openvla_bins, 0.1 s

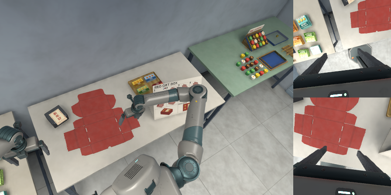R -122 159 1410, -32 52 80, 83 -26 50, 128. L -557 294 989, -12 55 82, 91 -28 32, 128. Base. Camera 1438, 12 -55 -83

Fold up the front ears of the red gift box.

132 131 128 125 132 128 255 128 128 128 128 128 128 255 128 128 128
